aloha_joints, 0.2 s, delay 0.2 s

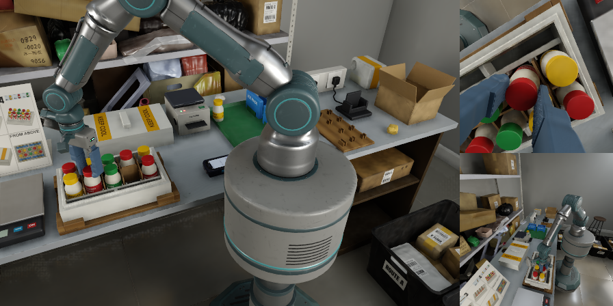R joints -67 48 94 -1 38 103, 261 550 131, 1 0 -100, 58 81 1, 37. Torso joints 241. Base. Camera -651 340 790, 79 -21 -58, -25 -97 1
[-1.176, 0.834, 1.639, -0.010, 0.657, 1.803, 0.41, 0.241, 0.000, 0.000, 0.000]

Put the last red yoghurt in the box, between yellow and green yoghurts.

[-1.175, 0.857, 1.634, -0.009, 0.641, 1.802, 0.58, 0.241, 0.000, 0.000, 0.000]
